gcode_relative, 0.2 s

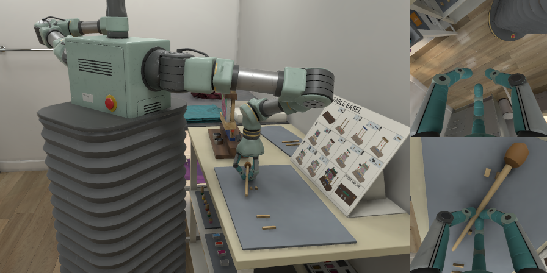R 316 -307 27, 0 0 -100, 47 -89 0, 7, tips 0 -14 146, 7 6 144, -8 6 144. L 318 349 281, 0 0 -100, -71 -71 0, 29, tips 0 22 147, 19 -11 147, -20 -11 147. Base. Camera -693 -838 571, 77 55 -33, 59 -81 2

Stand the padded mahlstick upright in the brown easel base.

T1 G91 G1 X13.6 Y7.7 Z35.3 A4.0 B-3.7 C-0.1 S0.0
T1 M100 (index) 1.0 -1.5 0.9
T1 M100 (middle) -1.2 -0.4 1.0
T2 G91 G1 X0.0 Y0.0 Z0.0 A0.0 B0.0 C0.0 S29.0
